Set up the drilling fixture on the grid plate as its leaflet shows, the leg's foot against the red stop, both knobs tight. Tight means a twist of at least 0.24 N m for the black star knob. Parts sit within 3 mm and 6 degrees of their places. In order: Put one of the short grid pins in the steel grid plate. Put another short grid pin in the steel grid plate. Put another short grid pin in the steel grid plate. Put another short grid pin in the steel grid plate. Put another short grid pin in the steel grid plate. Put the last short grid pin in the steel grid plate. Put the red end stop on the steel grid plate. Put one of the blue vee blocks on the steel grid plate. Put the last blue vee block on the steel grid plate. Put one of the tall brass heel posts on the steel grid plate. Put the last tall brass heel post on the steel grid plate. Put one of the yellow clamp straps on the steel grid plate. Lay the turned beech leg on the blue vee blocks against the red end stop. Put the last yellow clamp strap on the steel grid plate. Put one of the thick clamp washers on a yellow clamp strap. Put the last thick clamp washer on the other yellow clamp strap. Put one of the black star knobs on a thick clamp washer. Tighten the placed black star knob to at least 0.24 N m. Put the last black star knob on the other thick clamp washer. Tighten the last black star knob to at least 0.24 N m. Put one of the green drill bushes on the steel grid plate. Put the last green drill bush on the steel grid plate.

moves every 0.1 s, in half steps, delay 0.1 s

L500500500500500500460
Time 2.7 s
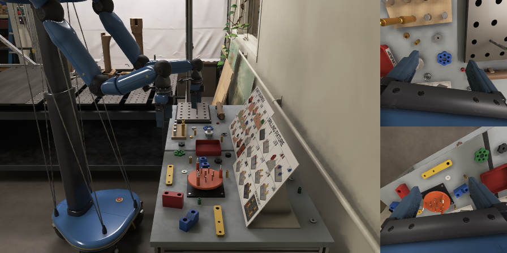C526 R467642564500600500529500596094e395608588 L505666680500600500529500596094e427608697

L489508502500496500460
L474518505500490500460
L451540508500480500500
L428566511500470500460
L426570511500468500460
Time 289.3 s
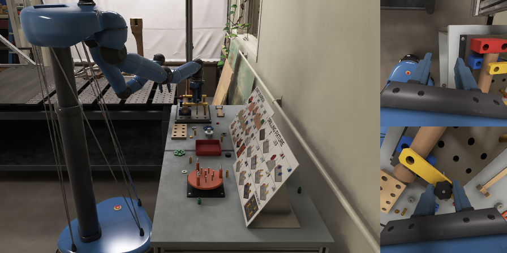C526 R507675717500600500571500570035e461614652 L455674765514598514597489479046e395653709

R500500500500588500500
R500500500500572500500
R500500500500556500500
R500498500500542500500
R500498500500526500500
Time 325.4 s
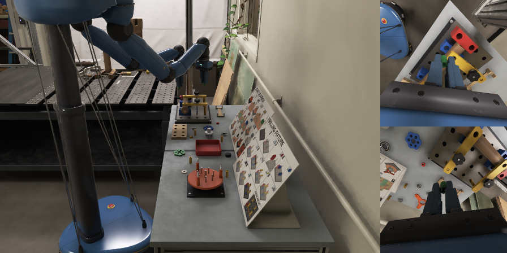C526 R518644710506600507428499570013e464614651 L479663756500600500588500547013e409614718

R498536498e500540500 L498536500e500538500
R500532500e502536500 L500530500e502538500
R500520500e503530503 L500518500e502532500
hold
hold
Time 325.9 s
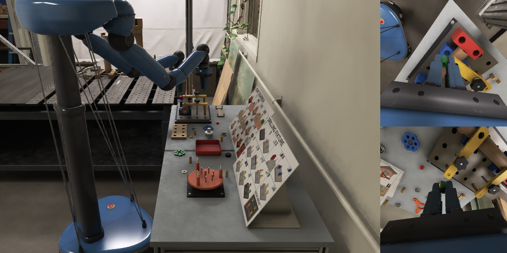C526 R518651710506600507428499570013e465622651 L479670757500600500588500547013e410623718

hold
hold
hold
L506496499500488500500
L513492499500472500500
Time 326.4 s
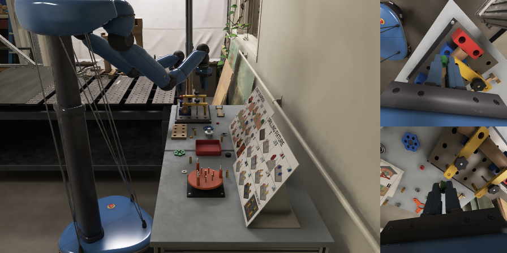C526 R518651710506600507428499570013e465622651 L479670756500600500586500551013e410622718

L519486498500454500500
L525480497500440500500
L527476498500436500500
L527476498500436500500
L523480497500444500500
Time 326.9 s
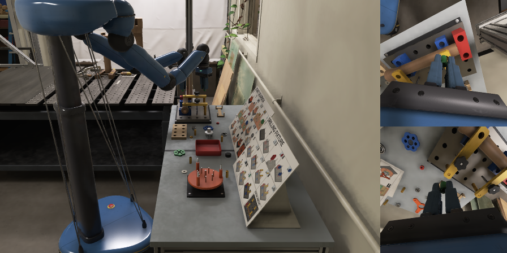C526 R518651710506600507428500570013e465622651 L486665756500600500547500588013e416616719

L519486498500456500500
L510496500500474500500
L502506500
hold
hold
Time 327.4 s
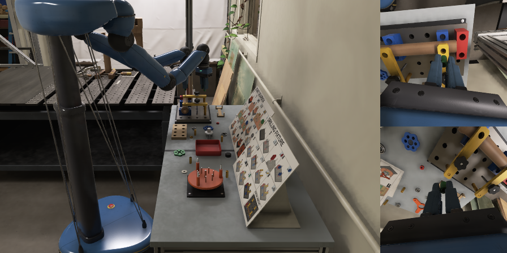C526 R518651710506600507428499570013e465622651 L489664756500600500527500596013e418613719

hold
hold
hold
L498498498
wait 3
L500524500
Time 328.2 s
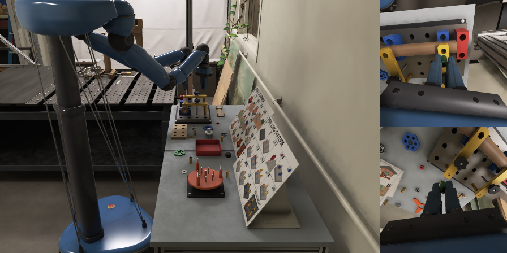C526 R518651710506600507428499570013e465622651 L488664756500600500528500596013e418614719

L500544500502500500500
L500538500511500496500
L500524500520500494500
L498514500520500494500
L500508500517500496500
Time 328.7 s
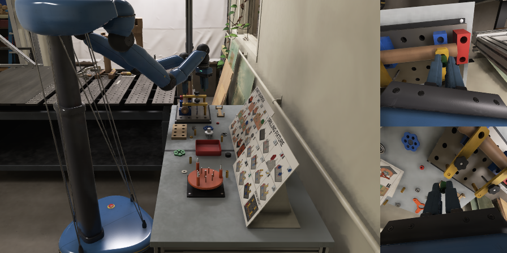C526 R518651710506600507428499570013e465622651 L489672756503599511527488595013e415619715

L500506498
L500506498502500498500
L497506495
L496506491498500500500
L497506493489500504500
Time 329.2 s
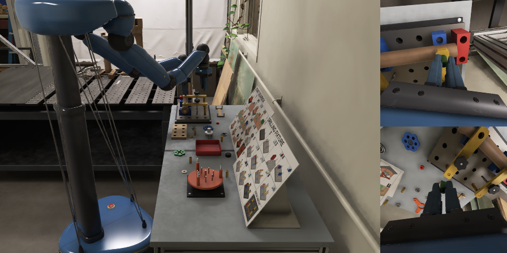C526 R518651710506600507428499570013e465622651 L488674755505599515527484595013e413622713

L498504498478500507500
L498506500478500507500
L500508502485500505500
L500508502491500502500
L498504500
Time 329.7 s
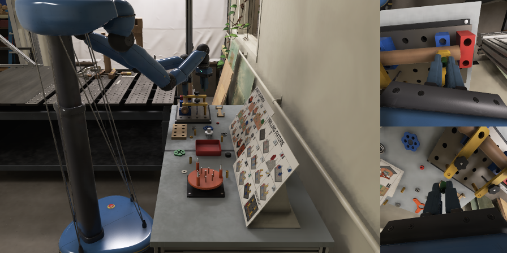C526 R518651710506600507428499570013e465622651 L489676756500600500527500596013e417614719

L498502500
hold
hold
L498500500500500502511
hold
L498500500500500500500
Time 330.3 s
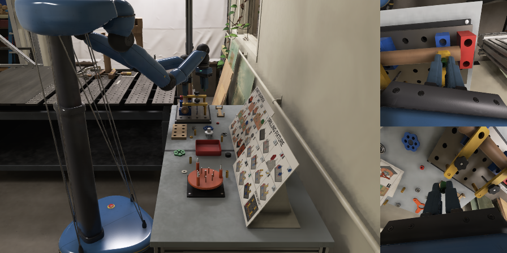C526 R518651710506600507428499570013e465622651 L489676756500600500527500596013e418614719

hold
L500498500
hold
hold
hold
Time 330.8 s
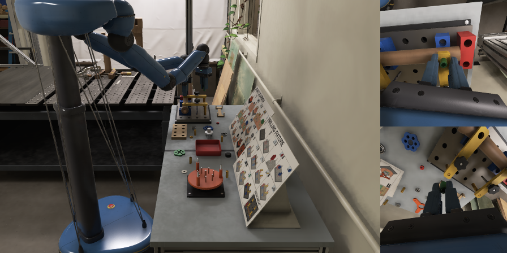C526 R518651710506600507428499570013e465622651 L488676756500600500527500596024e417614719

R498500502 L500496500
R485502505 L498484500
R467506509502500498500 L495470503
R441518516502502498500 L482468517
R418528521 L466474534
R407538525497502503500 L451494549
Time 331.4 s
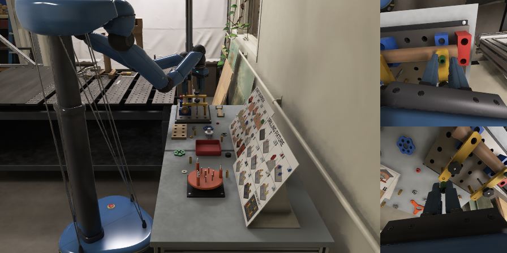C526 R508654713507599508429499570013e457627650 L486670758500600500527500596024e415616720

R409542525494504507500 L445512556
R428534519494502507500 L455518547
R450522512497500505500 L472510533
R474516505497500505500 L486508515
R492512498495500503500 L498508502
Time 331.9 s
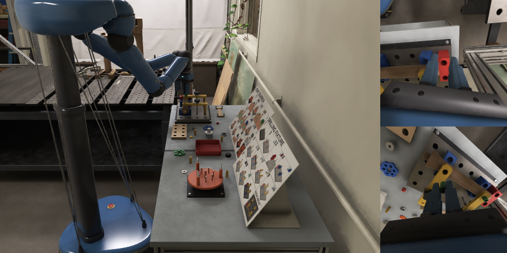C526 R488663718503600504430499571013e449631651 L475673770500600500527500596024e409619725

L500506498
hold
L498500500
hold
hold
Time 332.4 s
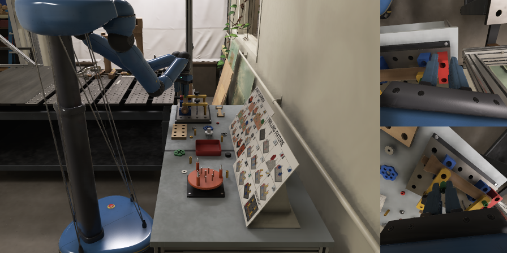C526 R488664718502600502430500571013e449630651 L475674770500600500527500596024e409620725

hold
hold
R500500498
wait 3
R498520500497500503500
R496540499497500505500
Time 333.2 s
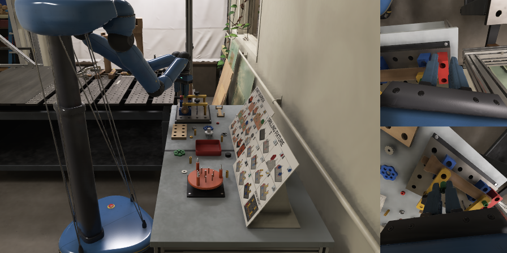C526 R488666718501600501430500571013e449630651 L475674770500600500527500596024e409619725

R498536500506500510500
R500524500514500513500
R498514500515500516500
R498508500512500511500
R500506500507500506500
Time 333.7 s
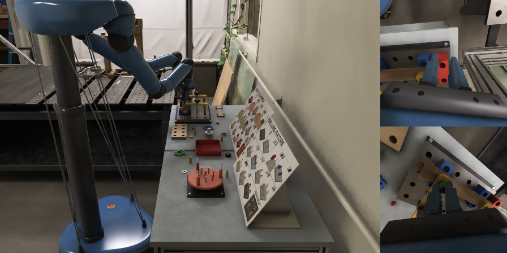C526 R488672718490599510431485571013e451632647 L475674770500600500527500596024e409620725

R500506500
R503506497
R506504493498500500500
R503502495492500492500
R500504498483500484500
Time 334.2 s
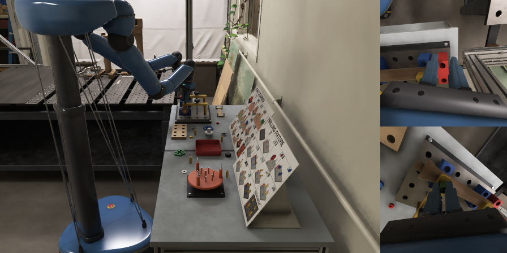C526 R488673717491599509431487571013e451632647 L474674770500600500527500596024e409619725

R498506500483502484500
R498508502488500489500
R498508500
R498506500
hold
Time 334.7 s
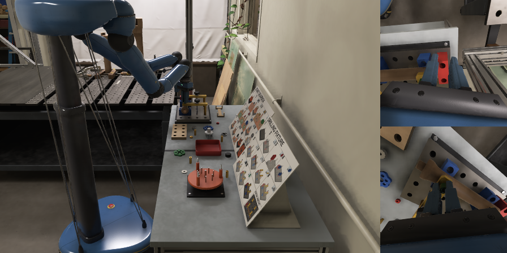C526 R488676718499600500430499571013e449631650 L475674770500600500527500596024e409620724

hold
hold
R498500500498500500511
hold
hold
hold
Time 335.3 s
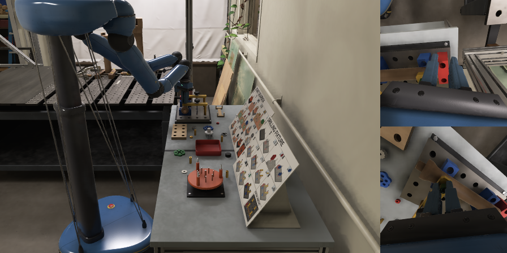C526 R488676718500600500430500571015e448631650 L475674770500600500527500596024e409620725

hold
hold
hold
hold
R500490498
R500476498
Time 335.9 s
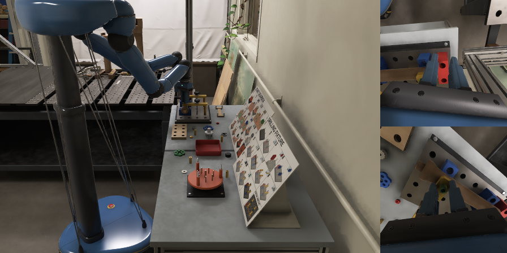C526 R488675717500600499430500571024e449631650 L475674770500600500527500596024e409620725

R496462491504502499500
R485454474509502496500
R473456455514500491500
R464462439521500486500
R464470439523500487500
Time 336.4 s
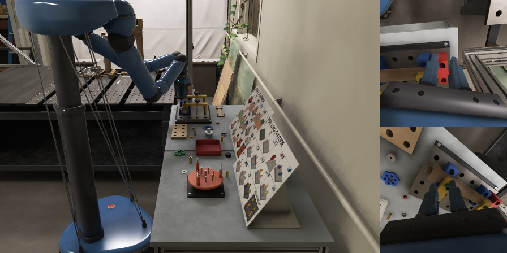C526 R483664709506599511430496572024e442639639 L475674770500600500527500596024e409619725

R471478453517500489500
R483490474510500494500
R493504492500500500500
R500508500
hold
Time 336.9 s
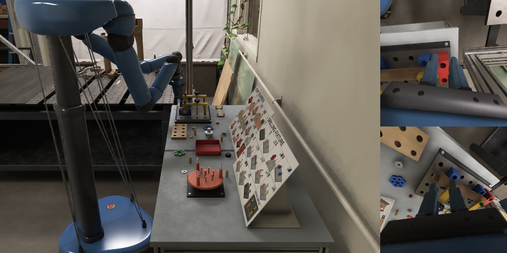C526 R479662702511598519430494571024e437644631 L475674770500600500527500596024e409619725

hold
hold
hold
hold
hold
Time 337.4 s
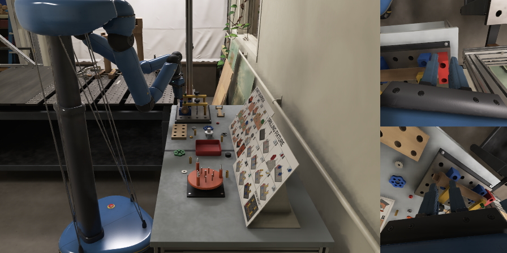C526 R479662702511598519430494571024e437644631 L474674770500600500527500596024e409619725

hold
hold
hold
hold
hold
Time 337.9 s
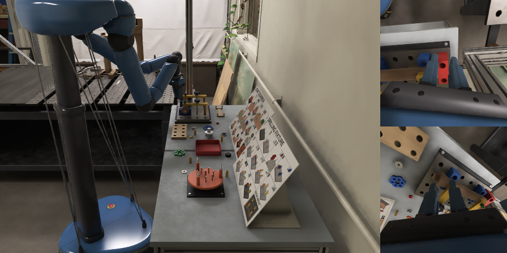C526 R479662702511598519430494571024e437644631 L475674770500600500527500596024e409620725

hold
hold
hold
hold
hold
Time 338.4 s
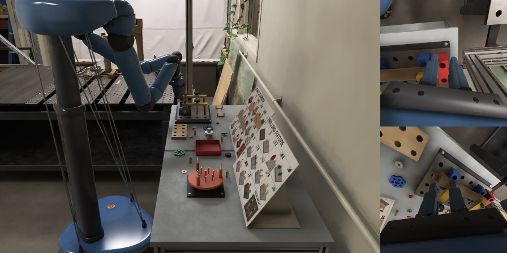C526 R479662702511598519430494571024e437644631 L475674770500600500527500596024e409620725

done
